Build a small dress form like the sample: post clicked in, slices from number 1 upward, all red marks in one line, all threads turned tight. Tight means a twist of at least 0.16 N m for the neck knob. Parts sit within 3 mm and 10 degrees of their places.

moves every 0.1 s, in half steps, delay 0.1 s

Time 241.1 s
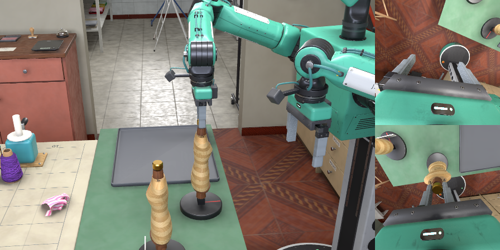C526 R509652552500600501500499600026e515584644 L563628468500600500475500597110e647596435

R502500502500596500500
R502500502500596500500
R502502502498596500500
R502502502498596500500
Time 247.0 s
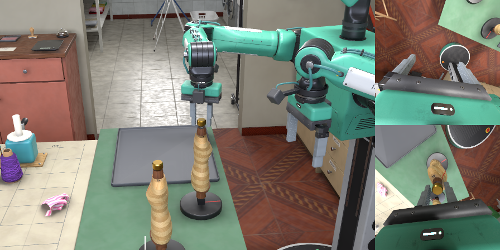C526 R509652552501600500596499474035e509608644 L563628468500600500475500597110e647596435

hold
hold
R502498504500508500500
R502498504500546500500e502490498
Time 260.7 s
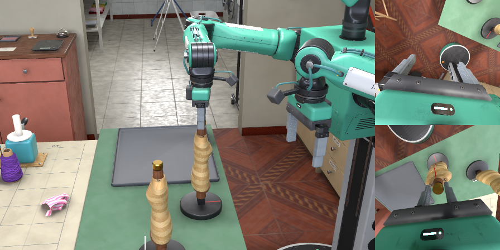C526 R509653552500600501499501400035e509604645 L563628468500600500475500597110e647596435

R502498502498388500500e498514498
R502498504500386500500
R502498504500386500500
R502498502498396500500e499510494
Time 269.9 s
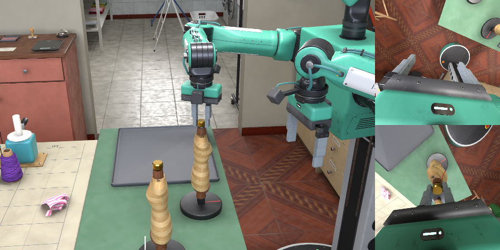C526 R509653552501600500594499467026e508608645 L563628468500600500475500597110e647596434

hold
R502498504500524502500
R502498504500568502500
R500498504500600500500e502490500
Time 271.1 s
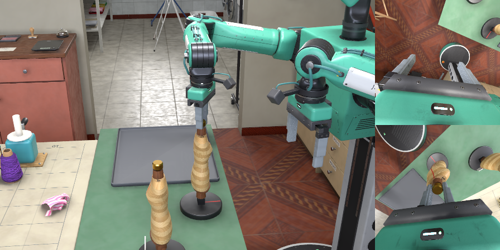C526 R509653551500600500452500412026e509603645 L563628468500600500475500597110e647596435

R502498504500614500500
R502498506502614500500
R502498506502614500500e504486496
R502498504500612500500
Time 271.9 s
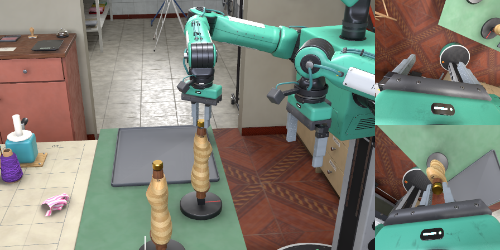C526 R509653552500600500415500552026e511597645 L563628468500600500475500597110e647596435

R502498504500614500500e507476493
R502498504500600500500
R502498504500576500500
R502498504500558500500
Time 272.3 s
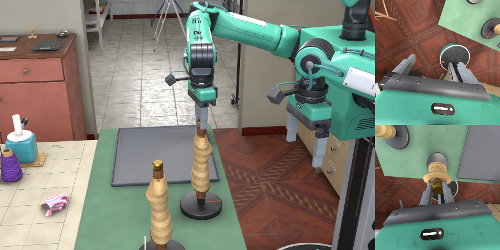C526 R509653552501600500473500596026e512592645 L563628468500600500475500597110e647597435

R502498504500552500500
R504498504500552500500e504488498
R502498504500552500500
R500498504500552500500
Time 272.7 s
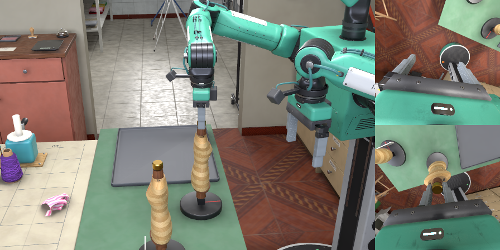C526 R509653552501600500511500599026e513590645 L563628468500600500475500597110e647596435

R500498504500552500500e506486496
R502498504500540500500
R502498504500520500500
hold
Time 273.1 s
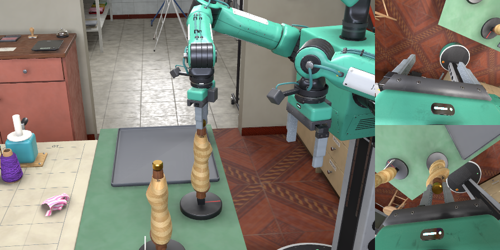C526 R509653552501600500540500592026e514587645 L563628468500600500475500597110e647596435

hold
R500498504500502500516
hold
hold
hold
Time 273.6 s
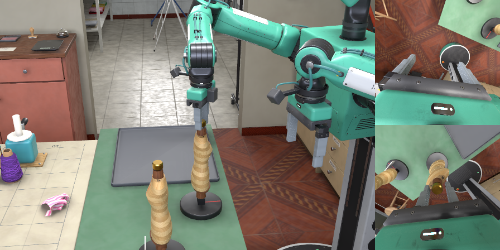C526 R509653552501600500541499591042e514587645 L563628468500600500475500597110e647596435

R502480502500500500528
R504448504
R514430523
R533434559
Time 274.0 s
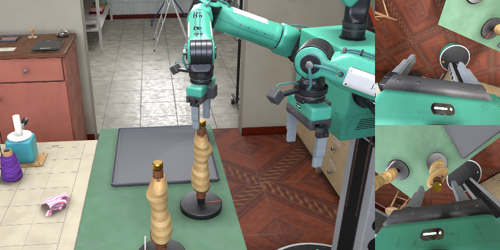C526 R509649552501600500541499591070e515585645 L563628468500600500475500597110e647596435

R546452590e513470583
R555474610e514478599
R553490602e514490593
R543496581
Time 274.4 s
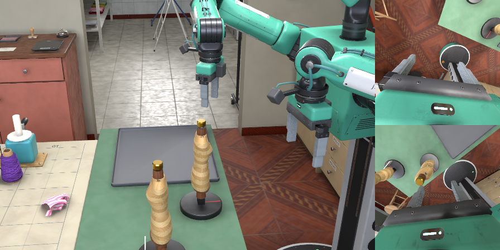C526 R517638567501600500541500591070e517579661 L563628468500600500475500597110e647596435

R526498550
R512498523
hold
R502500502
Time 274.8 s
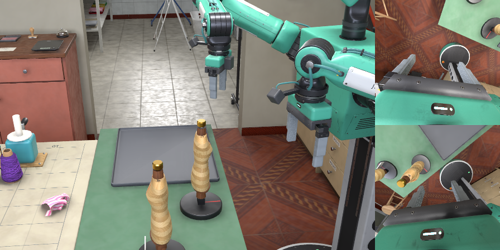C526 R523638579501600500541500591070e519579672 L563628468500600500475500597110e647597435

hold
hold
hold
R502500506
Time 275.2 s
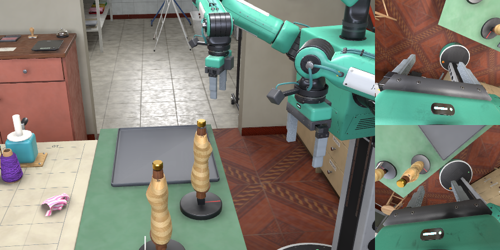C526 R523638579501600500541499591070e519579672 L563628468500600500475500597110e647596435

hold
hold
hold
hold
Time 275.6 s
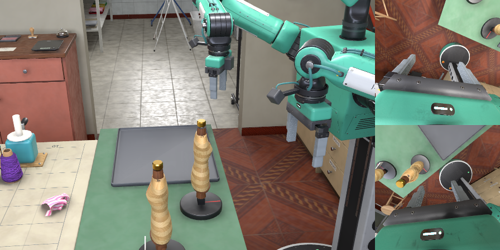C526 R523638579501600500541499591070e519579672 L563628468500600500475500597110e647596435

hold
hold
hold
hold
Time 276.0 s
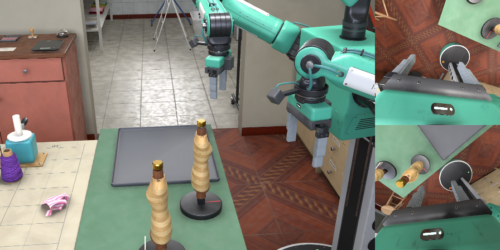C526 R523638579501600500541499591070e519579672 L563628468500600500475500597110e647596435

hold
hold
hold
hold
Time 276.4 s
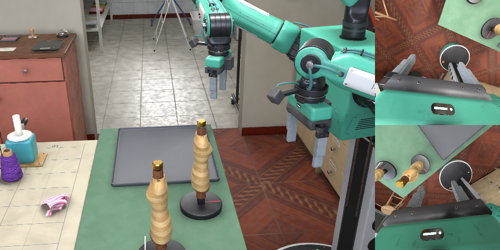C526 R523638579501600500541499591070e519579672 L563628468500600500475500597110e647596435

done
